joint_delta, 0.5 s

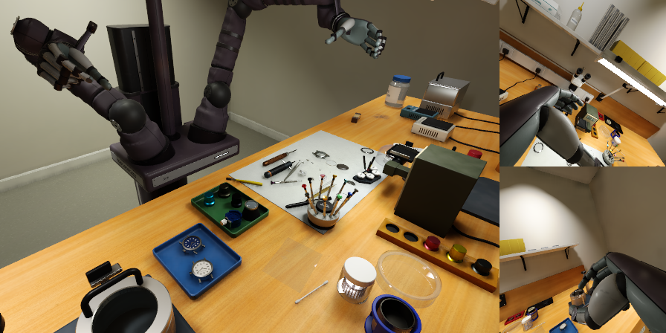R joints -11 -61 -19 136 106 -14 -93, 374 -361 262, 89 25 -38, 42 -76 49, 17, tips 15 18 140, 15 66 141, 6 35 80, -9 32 70, -23 32 63. L joints -6 -7 -13 92 42 41 10, 579 266 315, 37 -87 -34, -92 -39 -2, 114, tips 15 24 137, 21 -109 141, 4 -109 141, -13 -110 136, -28 -111 118. Torso joints 399. Camera 975 -542 418, -59 62 -52, 70 71 4

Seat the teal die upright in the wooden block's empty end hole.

R590646608469209611822500t500500500i500500501m500500500r500500500l500500500 L500500499500501500499500
